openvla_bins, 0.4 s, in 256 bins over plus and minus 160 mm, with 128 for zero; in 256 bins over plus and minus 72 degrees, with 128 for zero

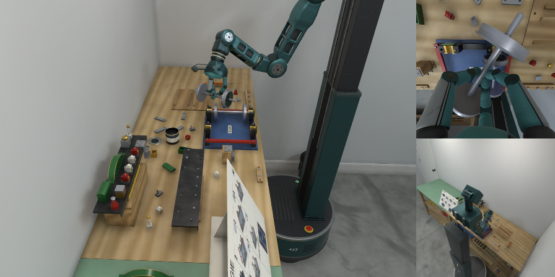R 33 -195 1456, 0 81 59, 53 -50 69, 5, tips 0 -19 153, 6 3 152, -6 3 152. Base. Camera 854, 1 -81 -58

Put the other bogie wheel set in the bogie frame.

162 162 86 128 100 108 0 128 128 128 128 128 128 128 128 128 128 128 128
